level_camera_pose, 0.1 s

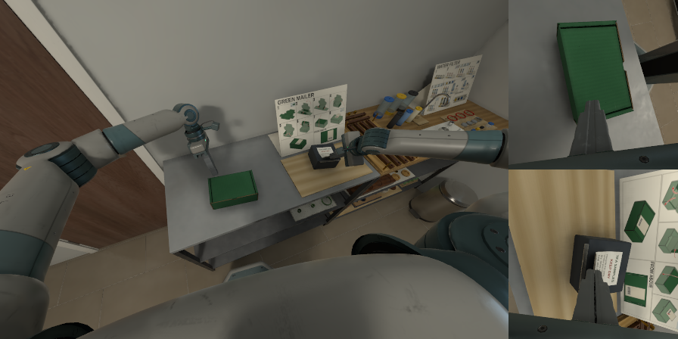R 369 610 512, -6 87 50, -8 -50 86, 0. L -172 603 415, 24 93 -29, 16 -34 -93, 0. Base. Head -14 54. Camera 736, 0 81 58, 100 0 0
R592652378494587550492450586000 L457651354524593471516466407000 B500500500 E500500

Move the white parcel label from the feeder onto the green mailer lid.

R591642379495587550492450586000 L457651354524593471516467407000
